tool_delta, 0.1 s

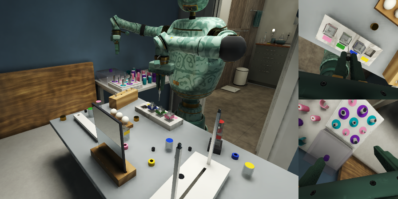R -239 219 1395, 1 100 0, 8 0 -100, 110. L 60 295 812, -1 100 0, -86 -1 50, 11. Base. Camera 1275, 1 41 91, 100 -2 0

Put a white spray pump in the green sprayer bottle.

R499499501 L502489510501500500489 B500500500
